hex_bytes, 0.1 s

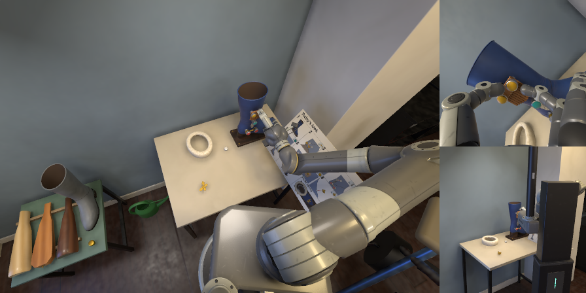R 201 725 617, -37 -2 93, 46 87 20, 29, tips 0 -27 158, 30 120 161, 0 25 160, -30 124 157. Base. Head 5 59. Camera 1006, 0 86 52, 100 0 0

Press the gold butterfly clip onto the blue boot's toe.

8027F97D8800800800CF3800800800800800800800800800800800800800800800800800
